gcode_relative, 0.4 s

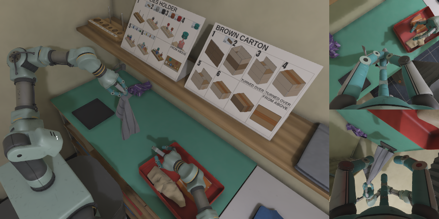R 479 -45 151, 10 92 -38, -99 11 0, 53, tips 0 -35 146, 29 17 146, -30 18 146. L 484 204 366, 46 -36 -81, -16 -93 33, 0, tips 0 6 147, 6 -3 148, -7 -8 148. Base. Camera 47 -437 1043, 53 46 -71, 70 -71 6

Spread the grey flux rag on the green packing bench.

T1 G91 G1 X1.0 Y7.7 Z-3.7 A2.3 B-0.2 C2.1 S52.6
T1 M100 (thumb) 0.0 1.1 0.5
T1 M100 (index) -1.2 -0.1 -0.5
T1 M100 (middle) 1.1 -0.6 -0.1
T2 G91 G1 X-3.5 Y-4.4 Z8.5 A-1.5 B-1.4 C-13.4 S42.0
